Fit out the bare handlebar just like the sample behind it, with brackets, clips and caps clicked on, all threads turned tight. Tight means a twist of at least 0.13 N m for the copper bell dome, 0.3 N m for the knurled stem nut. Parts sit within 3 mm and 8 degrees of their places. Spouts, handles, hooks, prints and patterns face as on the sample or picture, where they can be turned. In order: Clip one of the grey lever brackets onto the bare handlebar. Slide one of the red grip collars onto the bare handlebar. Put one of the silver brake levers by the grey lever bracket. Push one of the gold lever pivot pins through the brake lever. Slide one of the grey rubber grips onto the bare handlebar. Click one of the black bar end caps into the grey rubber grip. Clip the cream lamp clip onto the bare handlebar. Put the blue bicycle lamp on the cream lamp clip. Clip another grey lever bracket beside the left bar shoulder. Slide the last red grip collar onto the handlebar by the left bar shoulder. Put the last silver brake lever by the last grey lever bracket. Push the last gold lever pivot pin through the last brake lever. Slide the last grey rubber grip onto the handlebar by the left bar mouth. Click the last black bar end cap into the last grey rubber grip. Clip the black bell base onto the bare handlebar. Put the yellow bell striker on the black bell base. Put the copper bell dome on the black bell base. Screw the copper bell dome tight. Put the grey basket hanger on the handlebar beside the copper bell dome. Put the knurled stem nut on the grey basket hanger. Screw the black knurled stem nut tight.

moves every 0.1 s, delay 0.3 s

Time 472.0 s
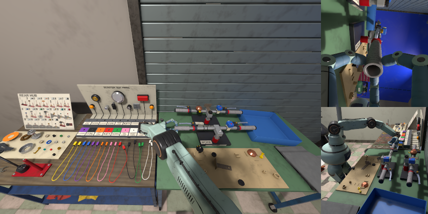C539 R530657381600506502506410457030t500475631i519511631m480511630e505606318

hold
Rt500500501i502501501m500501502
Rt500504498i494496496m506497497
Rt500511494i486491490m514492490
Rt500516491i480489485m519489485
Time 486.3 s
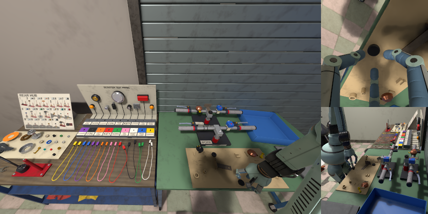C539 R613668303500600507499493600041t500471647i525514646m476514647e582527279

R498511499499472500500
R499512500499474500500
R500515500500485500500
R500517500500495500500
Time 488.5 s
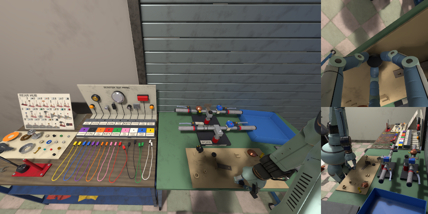C539 R613678303498600505459495591025t500479646i519510646m483510646e588534284

R500487499
R500493500
hold
hold
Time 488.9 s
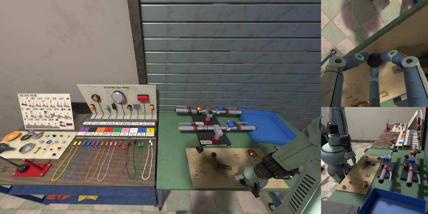C539 R613674303498600505459495591025t500479646i519510646m483510646e585531282

hold
R493488505500498498500
R484477511500496496500
R472480518500494492500
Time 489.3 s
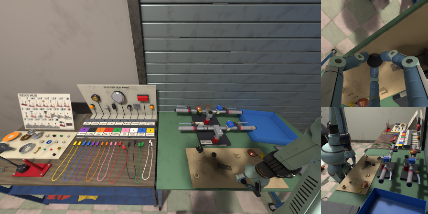C539 R612672303497600505459495591025t500479646i519510646m483510646e584530281

R463490524499492488500
R462495526499490487500
R466496524499490488500
R469497521498491488500
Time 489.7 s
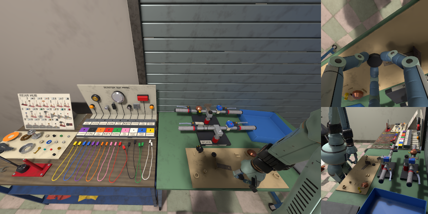C539 R606665308504600505454498589025t500479646i519510646m483510646e575525279

R467498523497490486500
R461498528496487482500
R455497533495485479500
R453496535493484477500
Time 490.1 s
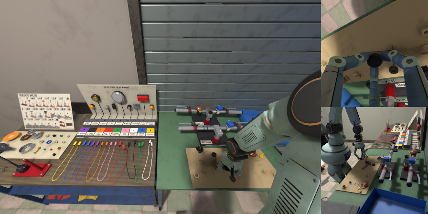C539 R591663318522597504442510581025t500479646i519510646m483510646e562523281

R455497533492485477500
R455497532490486477500t500514494i483492491m518490490
R455497531488487478500t500515493i481490490m520489489
R455498531487488478500t500517492i479489488m522488487
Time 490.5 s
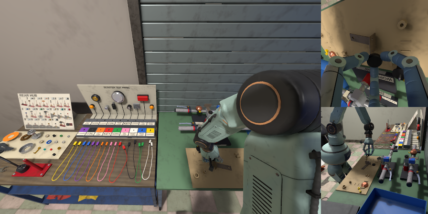C539 R573661331549587504433535565025t500479646i518510646m483510646e546529291

R454498531486489477500
R453498533485490477500
R453498534485491478500
R452498536485492479500
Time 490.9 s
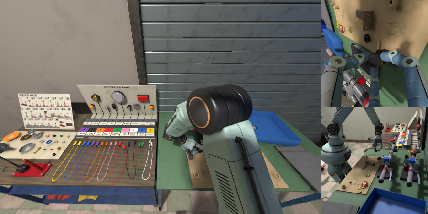C539 R554659345575566503439567543025t500480646i518511646m483510646e527543303

R456498538485494480500
R463498544486496482500
R475499545490498486500
R490502539494498491500
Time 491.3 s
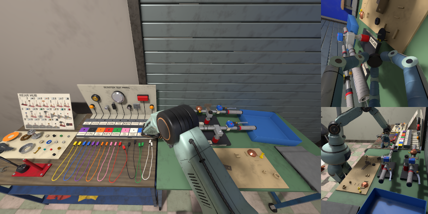C539 R533657359592539502461590519025t500480646i518511646m483510646e509567311

R501503530496498495500
R504502516
hold
Rt500512495i484492492m517490491
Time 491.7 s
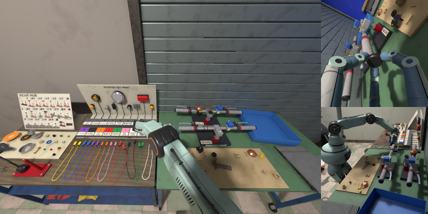C539 R521656377598520500480598502025t500480646i518511646m483510646e501598315

Rt500511496i485493493m515491492
hold
hold
R501500501
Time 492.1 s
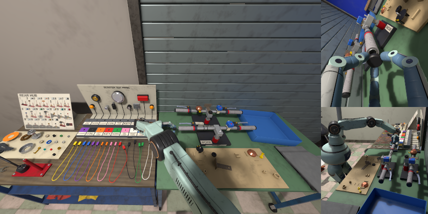C539 R522657381598518501482598500025t500480646i518511646m483510646e502604316

R502500500
hold
R500500500
hold
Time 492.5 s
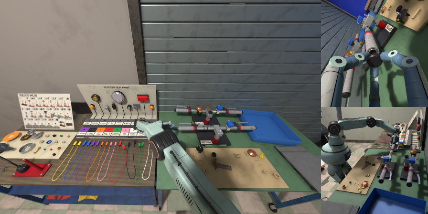C539 R522657381598518501482598500025t500479647i518511646m482510647e502604316

R500500500500500499500
R505502501500498496500
R510504502500494492500
R510503502500495493500
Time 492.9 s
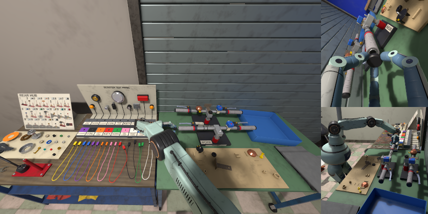C539 R522657381598518501482598500025t500479647i518511646m482510647e502603316

R507501501
R504499498500499500500
R504498497t500514494i483491492m518490491
R503499499500502498500t500515493i481490490m520489489
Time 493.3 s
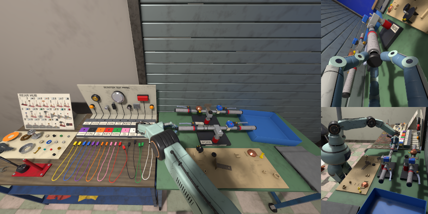C539 R525657382599510507490600500025t500479647i518511646m482510647e503604317

R502501502500506496500t500514493i483491491m518490490
R502502503501505496500t500511495i485492493m516491492
R503501502
Rt500513494i483491491m518490490
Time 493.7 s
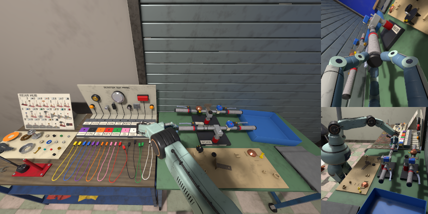C539 R527657381599508506492600500025t500480646i518511646m482510647e503603317

Rt500515493i481490490m520488489
Rt500516492i479489488m522487487
hold
Rt500518491i476488486m523486485
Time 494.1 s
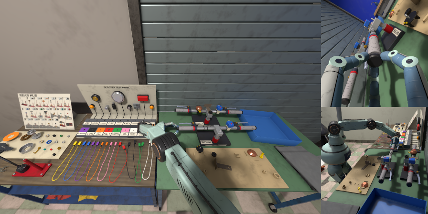C539 R528657382600505502495600501025t500480646i519511646m483510647e504609317

R502501500t500527484i467482475m533481474
R505501500t500529482i464481472m535479471
R506501500m536479471
R507500500
R507501501
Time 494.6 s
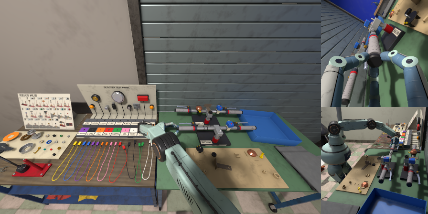C539 R528657382600505502495600501024t500480646i518510645m483510646e504609317

R509501501
R510501501
R511501502
Ri466479474
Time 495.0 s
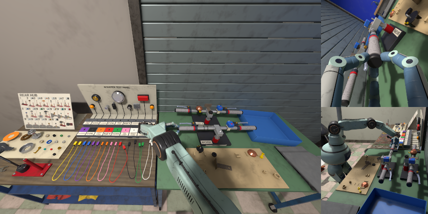C539 R530657382600505502495600501023t500481645i518511645m483510646e505607318

hold
hold
R512501500
hold
R513501500
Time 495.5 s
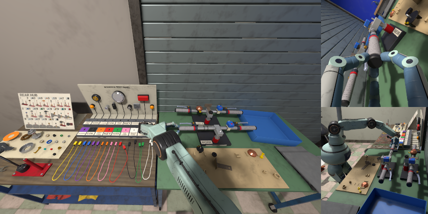C539 R530657382600505502495600501023t500481645i518511645m483510646e506606318

R514501500
hold
hold
R510501500t500522488i473484482m529483480
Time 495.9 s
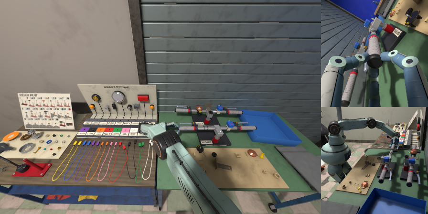C539 R530657381600505503495600501023t500481645i518510645m483510646e506606318

R506502500t500508497i490494496m511494495
R504501500t500499500i501500500m499500500
R502501500t500497500i502502500m498502500
Rt500496500i504502500m496502500
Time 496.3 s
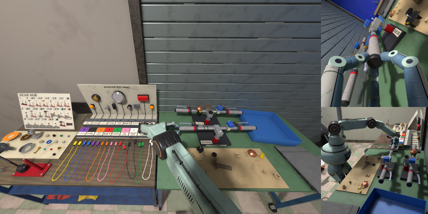C539 R530657381600505503495600501024t500481645i518510645m483510646e505606318

Rt500493500i506504500m493504500
Rt500492501i505503501m494504500
Rt500495501i503502501
Rt500499501m499501500
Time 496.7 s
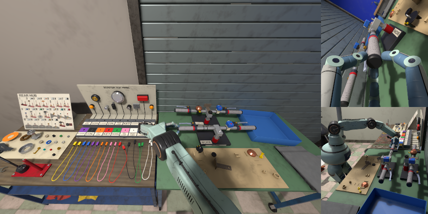C539 R530658381600505502495600501032t500476645i521512645m480511646e504607318

hold
R499500500
R498500499
hold
hold
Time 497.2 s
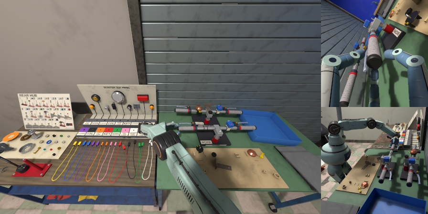C539 R530658381600505502495600501042t500471647i525515646m475515646e505607318

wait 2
R498500500
R486499500
R476499500
R482500500
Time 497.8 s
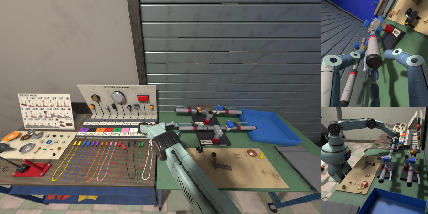C539 R529658381600505502495600501042t500471647i525515646m475515646e504607318

R494500499
hold
hold
hold
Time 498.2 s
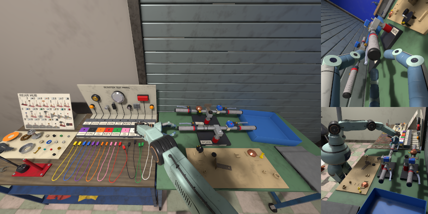C539 R523657381600505502495600501042t500471647i525515646m475515646e502613316

hold
Rt500497501i502501501m498501501
Rt500484504i513507504m487508504
Rt500467504i529517504m470517504
Rt500458500i539523500m461523500
